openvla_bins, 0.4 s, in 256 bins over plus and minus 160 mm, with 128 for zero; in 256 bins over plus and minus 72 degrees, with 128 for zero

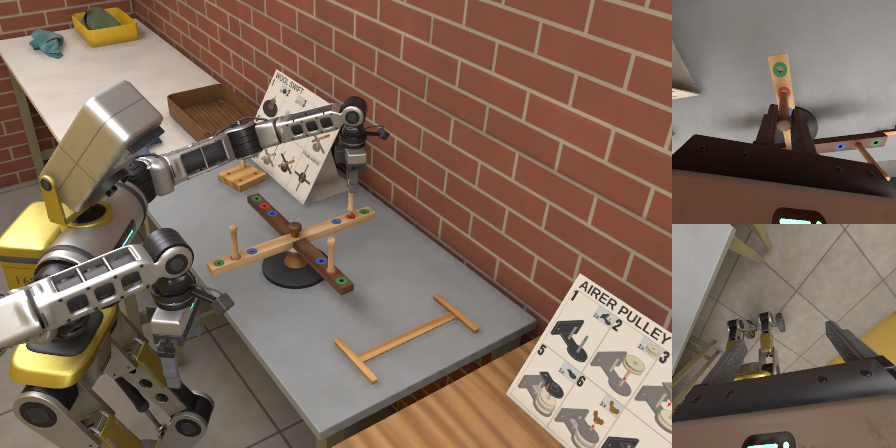R -253 217 1121, -1 83 56, -10 56 -83, 110. L 41 -100 1750, -1 83 56, 19 55 -81, 19. Base. Camera 1093, 1 -83 -56

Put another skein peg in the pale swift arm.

128 128 128 128 128 128 255 128 134 132 128 128 128 23 128 128 128
